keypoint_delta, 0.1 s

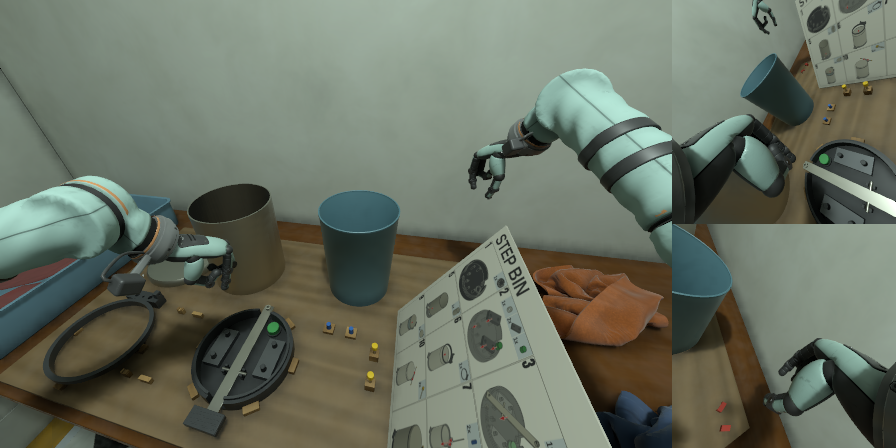R 287 258 486, 0 100 0, -25 0 97, 18, tips 13 18 104, 13 61 105, 5 36 63. L -202 318 301, 0 100 0, -71 0 -71, 0, tips 18 -37 67, 14 -41 105, 5 -36 62. Base. Camera 1333, -3 56 83, 100 5 0

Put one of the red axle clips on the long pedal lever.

R507552507503500497499500505t500500500i500500500m500500500 L500500500t501500500i500500500m500500500 B500500500
